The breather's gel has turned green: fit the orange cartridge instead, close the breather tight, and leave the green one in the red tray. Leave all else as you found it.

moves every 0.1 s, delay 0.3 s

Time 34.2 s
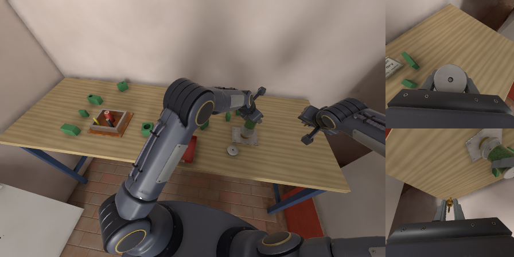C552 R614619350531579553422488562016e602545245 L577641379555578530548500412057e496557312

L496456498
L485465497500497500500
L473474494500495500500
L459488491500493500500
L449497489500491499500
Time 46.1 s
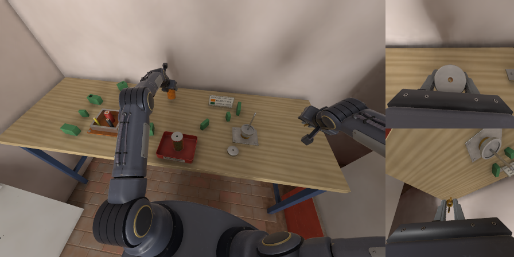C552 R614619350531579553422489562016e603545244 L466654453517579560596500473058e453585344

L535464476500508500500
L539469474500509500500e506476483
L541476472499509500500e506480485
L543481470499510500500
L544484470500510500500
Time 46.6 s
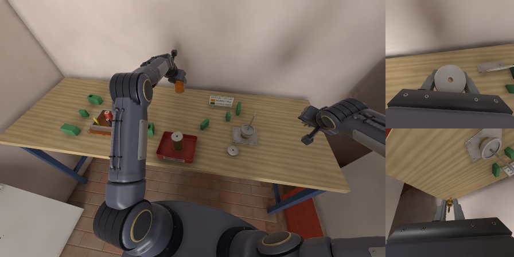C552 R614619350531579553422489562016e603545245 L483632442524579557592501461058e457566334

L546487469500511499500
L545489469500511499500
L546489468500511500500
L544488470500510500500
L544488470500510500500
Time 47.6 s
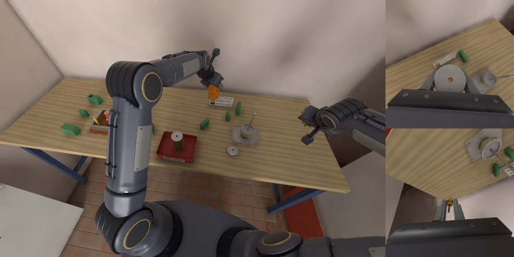C552 R614619350531579553422489562016e603545245 L531618410543579544571501429058e467550319

L544488469500511500500
L543489469499510500500
L544489469500509499500
L543492469500508499500
L539497472
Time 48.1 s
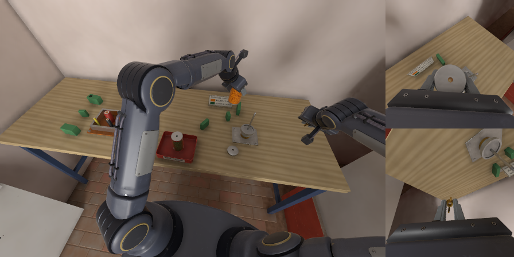C552 R614619350531579553422489562016e603545245 L553613395550579535557500418058e475549316

L534503475500502500500
L520509485
L506513494
L499509499
L498503499
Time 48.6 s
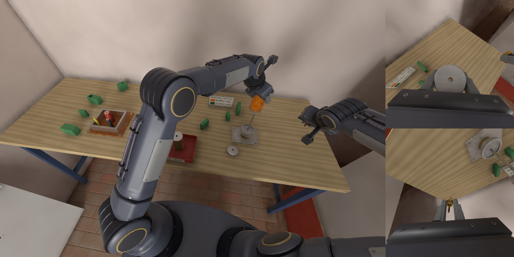C552 R614618350531579553422489562016e602545245 L575611381554579529548500412058e486550312

hold
hold
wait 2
L497498500
hold
hold
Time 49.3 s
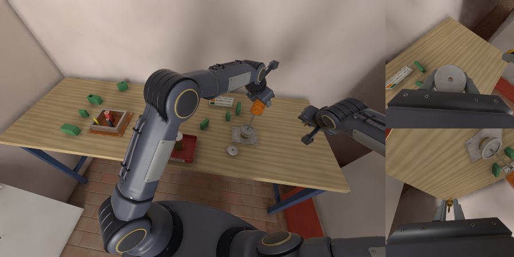C552 R614618350531579553422488562016e602545245 L577616379554579529548500412058e488551312

hold
L499499498
L498501498
L498503498
L498504499
L499504499
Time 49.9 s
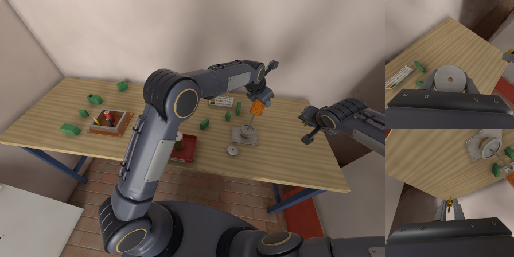C552 R614618350531579553422488562016e602545245 L577616379554579529548500412058e487551312

L499504499
L498503498
L498501499
hold
hold
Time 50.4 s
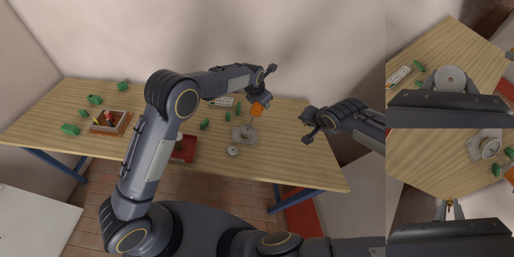C552 R614618350531579553422488562016e602545245 L577619379554579529548500412058e488552312

hold
L499512499
L499526499
L498535499
L498535499
L498536499
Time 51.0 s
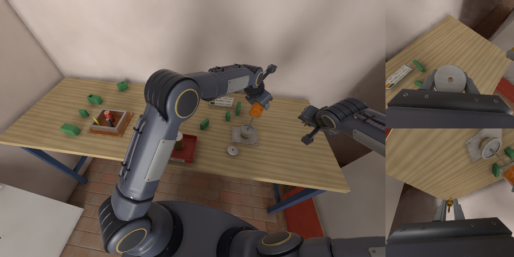C552 R614618350531579553422488562016e603545245 L577621379554579529548500412058e488552313

L498536499
L498531499
L498526499
L499517499
L499512499
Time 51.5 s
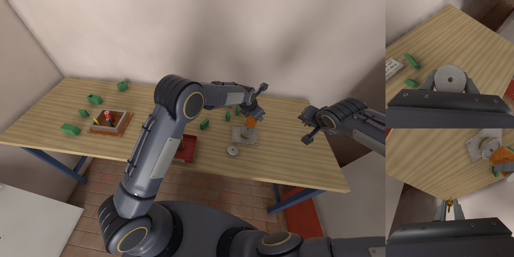C552 R614618350531579553422488562016e602545245 L577641379554579529548500412058e491558317

L499505499
hold
hold
L498501499499500500532
hold
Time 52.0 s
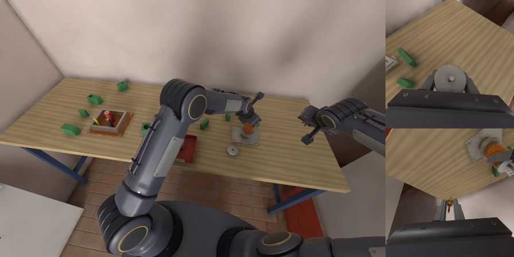C552 R614618350531579553422488562016e602545245 L577650379554579529548500412058e493562320

hold
L499500499500500500500
hold
hold
L496493497
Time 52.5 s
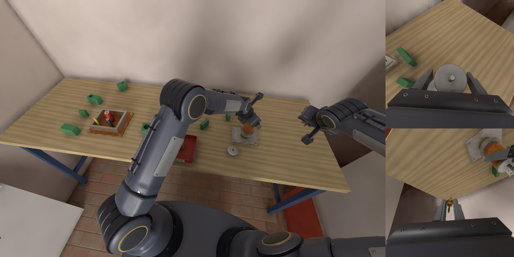C552 R614619350531579553422489562016e603545245 L577651379554579529548499412089e493562320

L489484494
L481475489
L474470484
L469476477
L467491470501501499500
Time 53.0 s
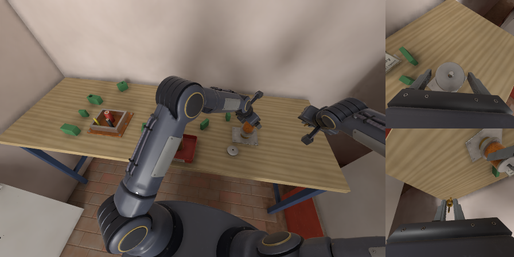C552 R614619350531579553422488562016e602545245 L574646377554579529548500412090e491560319

L468505466
L468512464501501499500
L470518465501501498500
L474526469
L483534477501500499500
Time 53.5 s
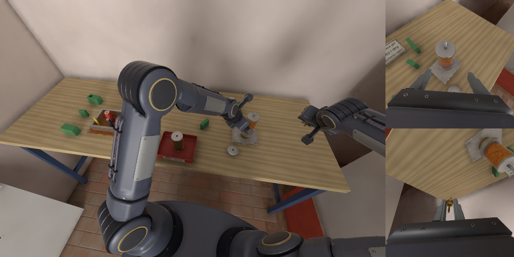C552 R614618350531579553422488562016e603545245 L558641363555578530547500412090e477546311

L493541487
L500538495
L503529499
L503517500
L501507500
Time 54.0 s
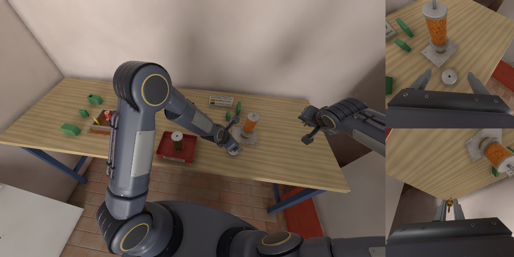C552 R614618350531579553422488562016e603545245 L549656352557576531546501411090e473548315

hold
hold
hold
L501509501
L504518502
L505522502
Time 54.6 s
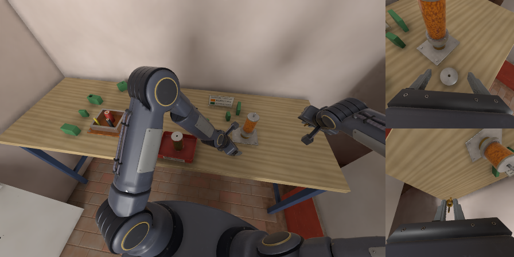C552 R614618350531579553422488562016e603545245 L550664351557576531546501411090e477554320

L504520502e510517512
L501518500e508515510
L500515500e505513508
L499508499e502508505
Le500502502
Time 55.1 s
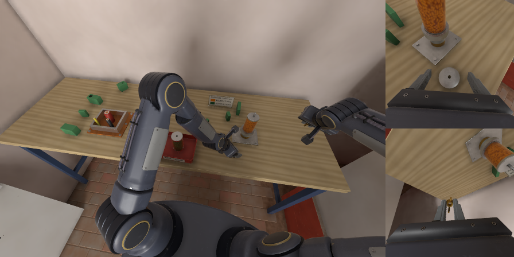C552 R614619350531579553422488562016e603545245 L552673352557576530546501411090e480560325

L499499499
hold
hold
hold
L499499499500500500463
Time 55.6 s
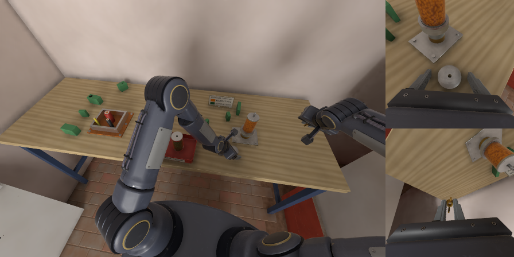C552 R614619350531579553422488562016e603545245 L553677353557576531546501411090e482564327

hold
hold
hold
hold
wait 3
L499493500
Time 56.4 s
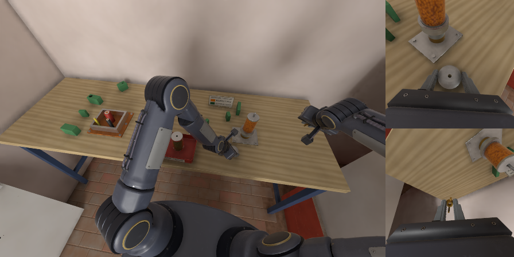C552 R614619350531579553422488562016e603545245 L553677353557576530546501411058e482564327

L500481501
L502467503
L502457503
L503451504
L503450504
L503450504
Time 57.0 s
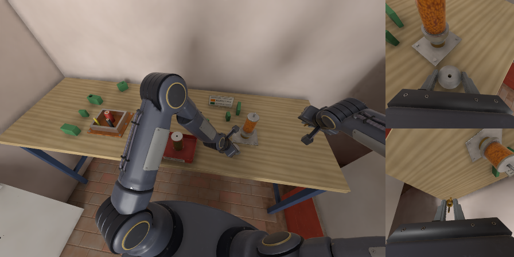C552 R614619350531579553422489562016e603545245 L553670353557576530546501411058e480559324

L502450504
L504449505
L505451506
L510456513
L518464521e506501499
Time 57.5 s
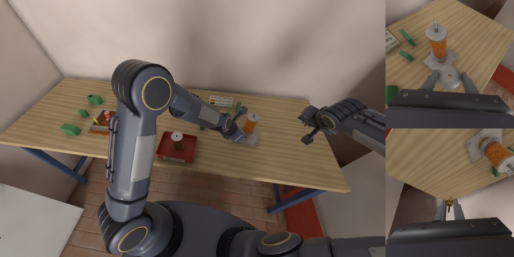C552 R614619350531579553422489562016e603545245 L555644356557576530546501411058e474544308

L525476529e516510511
L528488535500499499500
L528498534500498499500
L523504528
L516508519
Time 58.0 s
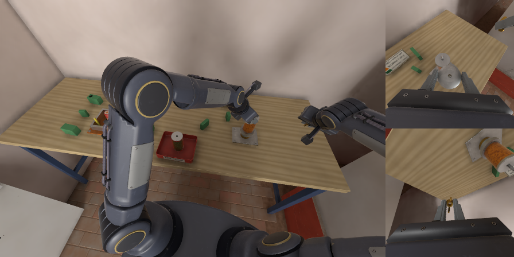C552 R614619350531579553422489562016e603545245 L562624363557576530546501411058e477541303

L507512509
L500511501
L498505499
hold
hold
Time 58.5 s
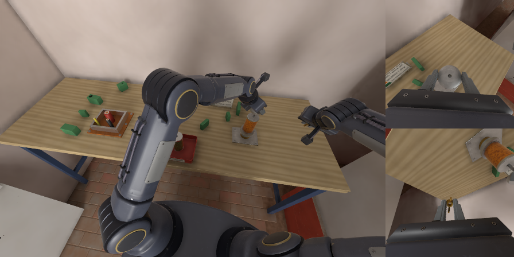C552 R614619350531579553422488562016e602545245 L574627378557576531548500412058e487551311

hold
L499500498
L499501498
L498503498
L498504499
L499504499
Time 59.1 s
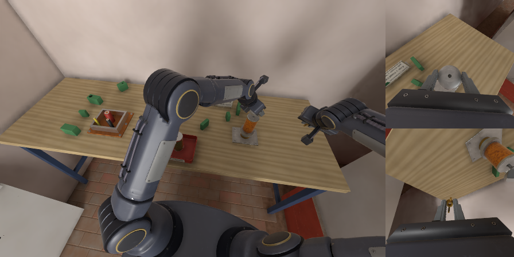C552 R614619350531579553422489562016e603545245 L574628378557576531548500412058e488551311

L499504499
L499504499
L498504499
L499504499
L499504499
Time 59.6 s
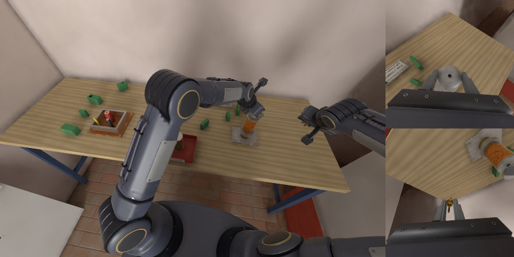C552 R614619350531579553422488562016e603545245 L574631378557576531548500412058e488552312

L499504500
L498504500
L498504499
L498504499
L499504499
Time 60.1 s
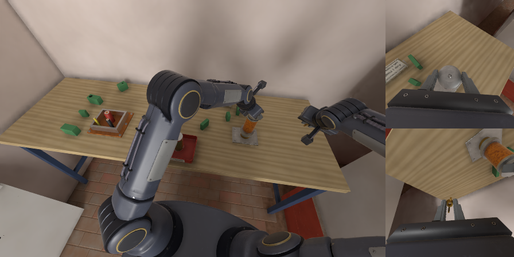C552 R614619350531579553422488562016e603545245 L574634378557576531548500412058e489553313

L499504499
hold
hold
L498501499500499500528
hold
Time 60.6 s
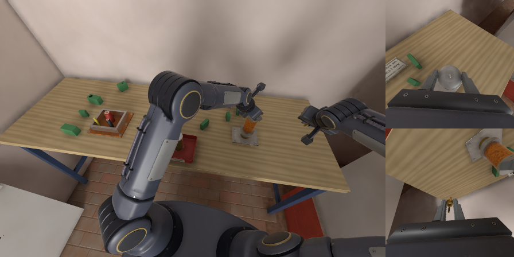C552 R614619350531579553422488562016e603545245 L574636378557576531548500412058e489554314

L498501499500500500500
hold
hold
hold
hold
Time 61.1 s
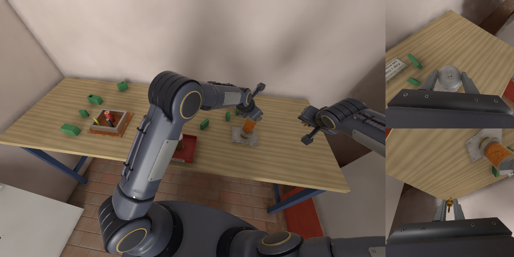C552 R614619350531579553422488562016e603545245 L574636378557576532548501412058e489553313

hold
hold
hold
R494499502498499501500 L495494497
R486500508494498503500 L489485494
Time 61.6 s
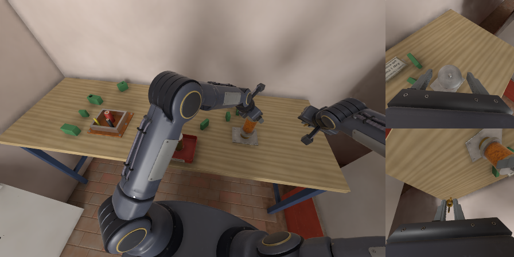C552 R614619350531579553422488562016e603545245 L574637377557576532548501412086e489554313

R477502514490497505500 L479480488
R469503519486496506500 L468481483500499499500
R465503521484496507500 L460486479501499499500
R463503522484495507500e507526552 L456491477501498498500
R464503521485495507500e500526552 L456495476
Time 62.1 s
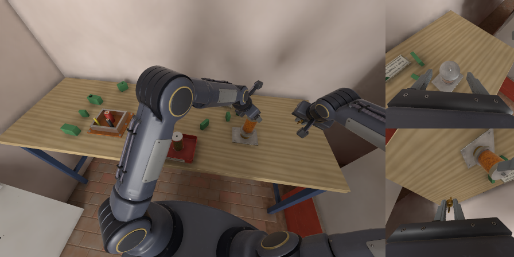C552 R607620354524586546420491560016e606549251 L568631374557576532548501413086e485549311

R465502521485495507500e493524553 L457496476500498498500
R464502521484495507500e485524555 L456496476501498498500
R464502521484495507500e478525554 L458497478
R465506520486496506500e474525550 L464498481500499499500
R468512520490497504500 L474498485500499499500
